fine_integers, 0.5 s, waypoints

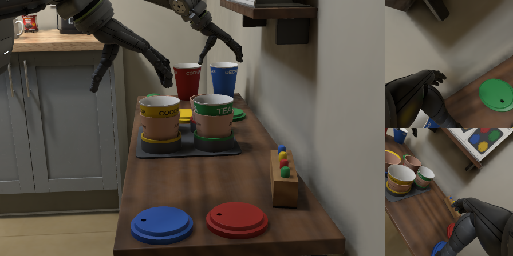R 429 -300 202, 0 0 -100, 97 26 0, 81, tips 13 -21 98, 18 99 98, 3 99 100, -10 99 97, -24 97 79. L 659 266 143, 0 0 -100, -99 -13 0, 81, tips 12 20 98, 18 -99 98, 3 -99 100, -11 -99 97, -24 -97 79. Base. Camera 472 -1075 370, 7 95 -30, 100 -8 -1
42906,-29969,20158,-19119,-24914,-53,8060,1287,-2055,9812,1780,9906,9836,293,9891,9981,-1041,9936,9655,-2366,9679,7902,65918,26602,14292,23637,-20656,31,8060,1229,1985,9827,1771,-9898,9818,294,-9924,9964,-1076,-9900,9707,-2391,-9693,7885,0,0,0

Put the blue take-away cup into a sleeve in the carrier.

42909,-29959,20175,-19123,-24917,-46,8060,1290,-2070,9804,1785,9944,9798,301,9873,10032,-1083,9850,9718,-2370,9715,7911,69265,40236,13613,24889,-19238,89,8060,1260,1989,9779,1767,-9894,9821,300,-9927,9959,-1071,-9916,9700,-2383,-9697,7880,-3,13,4
